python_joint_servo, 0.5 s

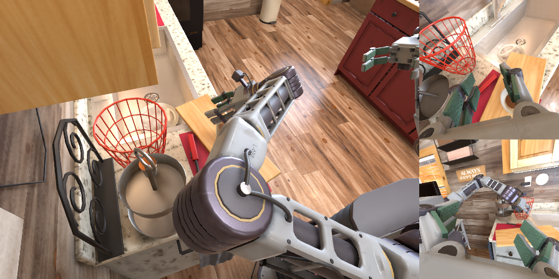R joints 42 21 -10 109 -61 87 -11, 462 -58 371, -28 96 -7, 89 23 -41, 112. L joints -44 126 46 118 -116 90 110, 593 381 207, 46 59 -67, 79 -61 1, 53. Torso joints 346. Camera 123 589 742, 55 -22 -81, -33 -94 4
right.servo_j([0.734, 0.367, -0.171, 1.909, -1.073, 1.515, -0.200])
right.gripper.move(0.112)
left.servo_j([-0.769, 2.191, 0.810, 2.056, -2.024, 1.566, 1.920])
left.gripper.move(0.053)
torso.move(0.346)

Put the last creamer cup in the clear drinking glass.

left.servo_j([-0.662, 2.140, 0.724, 2.042, -1.978, 1.803, 2.065])
